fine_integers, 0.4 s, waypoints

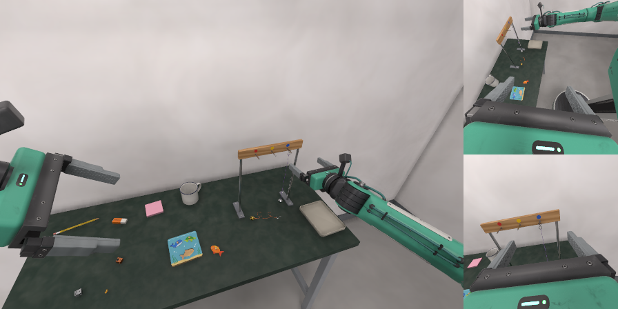R 644 -469 340, 99 2 -15, 2 -100 -1, 110. L 405 83 555, 17 -73 -67, -98 -5 -19, 110. Camera 139 -28 804, 79 -25 -57, -30 -95 0
64373,-46946,33975,-23692,-164,-20345,11000,40502,8344,55489,17649,-18199,9731,11000

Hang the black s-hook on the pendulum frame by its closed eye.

63985,-46705,31520,-24615,-54,-19711,11000,40503,8340,55489,17640,-18198,9747,11000
